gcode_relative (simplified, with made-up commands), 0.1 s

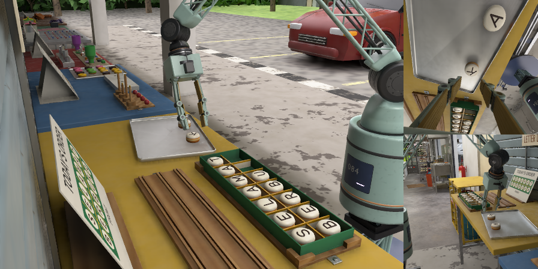R 675 -284 77, -1 44 -90, -100 -3 0, 61. Camera 1198 912 532, -39 -85 -36, -91 42 -1

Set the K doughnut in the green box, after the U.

G91 G1 X-0.2 Y-1.6 Z-1.9 A-0.2 B0.4 C0.4 S61.4
